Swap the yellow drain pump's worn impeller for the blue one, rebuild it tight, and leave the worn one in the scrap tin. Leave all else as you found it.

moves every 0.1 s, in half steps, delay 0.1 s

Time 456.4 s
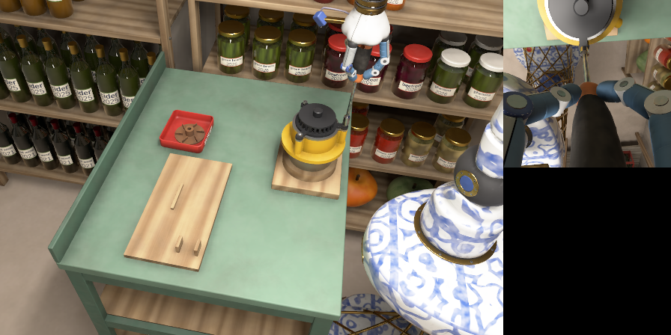C547 R561639450507600502584493554018t500486646i516509645m484509646e603558384

R499502504500624500500t501505498
R499502504500616500500t501505498
R499494504500574500500t501505498
R500488500500520500500t501505498
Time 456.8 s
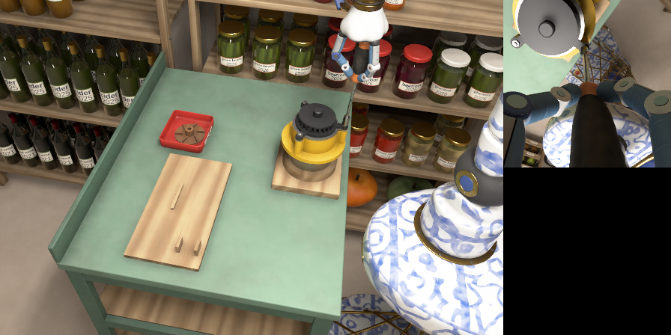C547 R561639450506600497596494474018t500486646i516509645m484509646e602558387

R500488497500454500500t501505497
R500492497500404500500t501505497
R500496497500382500500t501505497
R501498496501378498500t501505498
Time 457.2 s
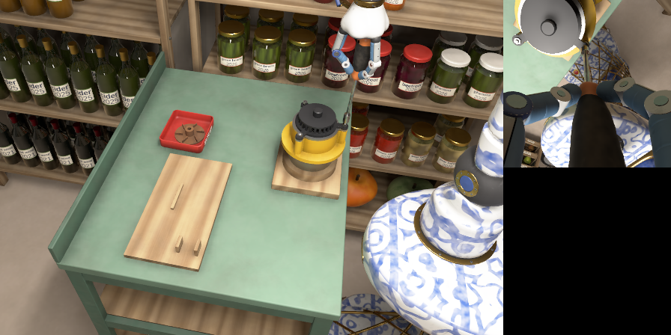C547 R561638450506600499599494514018t500486645i516509645m484509646e603558385

R503500497501378498500t501505498
R503500497500378500500t501505498
R504498498498378499500t501505498
R504498498501378498500t501505498
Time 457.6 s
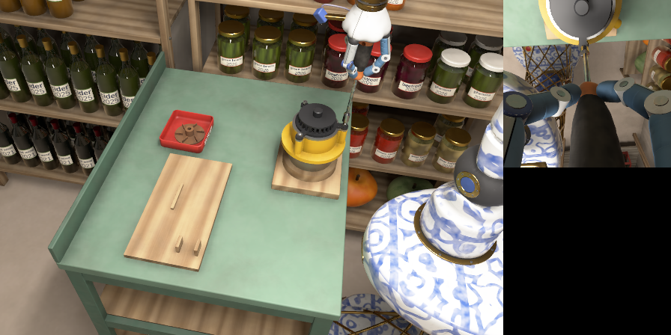C547 R561638450504600505551494586019t500485645i516509645m484509646e605558381

R503498500501378498500t501505498
R503498500500376500500t501505498
R503500503498376499500t501505498
R503500503500378497500m527493484
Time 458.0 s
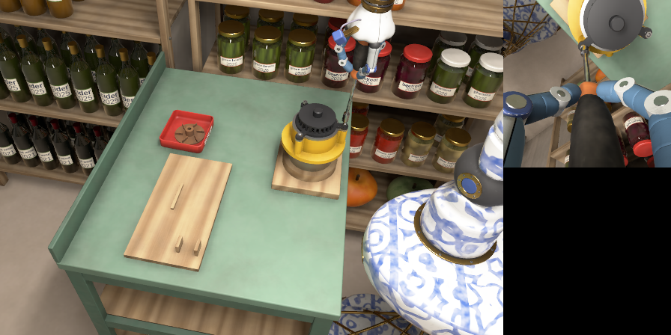C547 R562638450499600507465493593019t500485646i516509645m484509646e607558379

R503498503501378498500e497500497
R503498503501378498500
R502500504501378498500
R499500504498378499500
